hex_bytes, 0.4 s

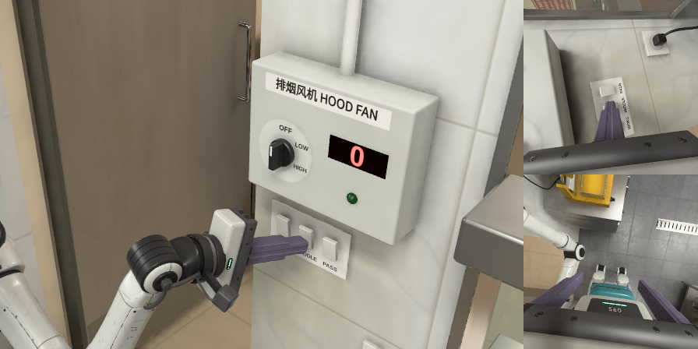R -405 495 529, 0 100 0, -64 0 -77, 128. L 77 574 798, 79 26 56, -21 97 -15, 0. Camera 1833, 2 49 87, 100 -3 0

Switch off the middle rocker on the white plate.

80080080080080080000079B7B48AE800800800FF6
